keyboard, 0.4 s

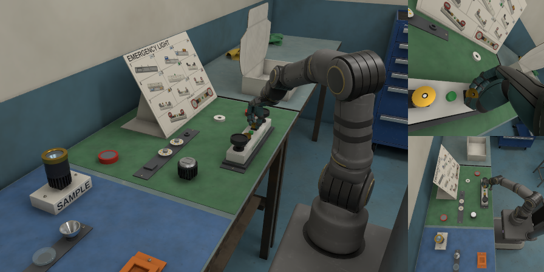R 174 515 1055, 0 100 -1, -40 1 92, 18, tips 14 25 104, 20 55 105, 5 56 105. Base. Camera 1357, 1 47 88, 100 -1 0

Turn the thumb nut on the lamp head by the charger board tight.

> q36 z5 thumb -3 -12 3 index 0 7 1 middle 1 8 2
